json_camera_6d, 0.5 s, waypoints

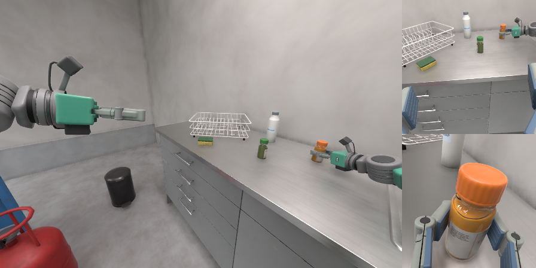R 572 88 657, -16 -13 98, 99 -6 16, 38. L -159 -47 332, 77 0 63, 63 13 -77, 116. Base. Head 12 20. Camera 1264, 0 -94 -34
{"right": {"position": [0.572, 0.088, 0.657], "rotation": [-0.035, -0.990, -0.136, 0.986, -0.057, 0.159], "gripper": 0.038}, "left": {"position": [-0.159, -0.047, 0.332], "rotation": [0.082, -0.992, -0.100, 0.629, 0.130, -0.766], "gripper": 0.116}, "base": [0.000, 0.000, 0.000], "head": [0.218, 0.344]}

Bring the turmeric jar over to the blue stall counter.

{"right": {"position": [0.572, 0.048, 0.642], "rotation": [-0.035, -0.990, -0.138, 0.986, -0.057, 0.159], "gripper": 0.029}, "left": {"position": [-0.159, -0.047, 0.332], "rotation": [0.082, -0.992, -0.101, 0.629, 0.130, -0.766], "gripper": 0.116}, "base": [0.000, 0.000, 0.000], "head": [0.218, 0.344]}
